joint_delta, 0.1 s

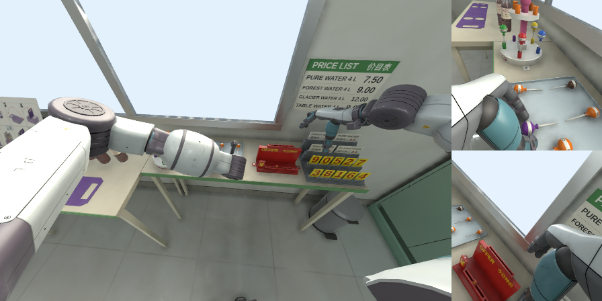R joints 61 95 -51 127 -117 44 -143, 569 -438 265, 10 1 -99, 98 15 10, 119, tips 21 -14 152, 30 130 154, 6 130 154. L joints 102 13 -121 104 44 -89 -163, 658 -51 27, 51 -29 -81, -23 -95 20, 17, tips 21 -31 152, 23 -84 154, 8 -54 92. Torso joints 508. Base. Camera 175 -12 677, 67 -10 -74, -15 -99 0

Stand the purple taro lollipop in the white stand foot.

R500500500499500500499500t500500500i500500500m500500500 L499500499498499502500497t501496500i500503500m500500499 B500500500
